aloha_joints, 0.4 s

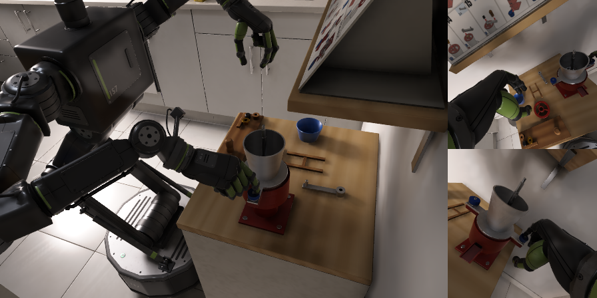R joints 77 64 -80 125 -140 59 -115, 506 -200 169, 27 11 -96, 95 15 29, 36, tips 15 17 124, 12 92 124, 7 44 74, -10 40 66, -21 39 59. L joints 119 40 -91 114 83 -79 81, 460 84 324, 0 -17 -98, -100 -1 1, 35, tips 15 -21 124, 24 -72 125, 6 -72 125, -10 -40 66, -21 -39 59. Torso joints 341. Base. Camera 687 -587 686, -34 65 -68, 92 37 -10
[2.074, 0.702, -1.593, 1.995, 1.455, -1.383, 1.412, 0.37, 0.015, -0.021, 0.124, 0.024, -0.072, 0.125, 0.006, -0.072, 0.125, -0.010, -0.040, 0.066, -0.021, -0.039, 0.059, 1.351, 1.118, -1.403, 2.187, -2.450, 1.022, -2.001, 0.37, 0.015, 0.017, 0.124, 0.012, 0.092, 0.124, 0.007, 0.044, 0.074, -0.010, 0.040, 0.066, -0.021, 0.039, 0.059, 0.341, 0.000, 0.000, 0.000]

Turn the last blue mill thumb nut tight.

[2.070, 0.698, -1.595, 1.984, 1.455, -1.380, 1.405, 0.37, 0.015, -0.021, 0.124, 0.024, -0.072, 0.125, 0.006, -0.072, 0.125, -0.010, -0.040, 0.066, -0.021, -0.039, 0.059, 1.356, 1.057, -1.406, 2.056, -2.403, 0.971, -2.072, 0.18, 0.015, 0.017, 0.124, 0.017, 0.054, 0.121, 0.007, 0.044, 0.073, -0.010, 0.040, 0.066, -0.021, 0.040, 0.060, 0.341, 0.000, 0.000, 0.001]
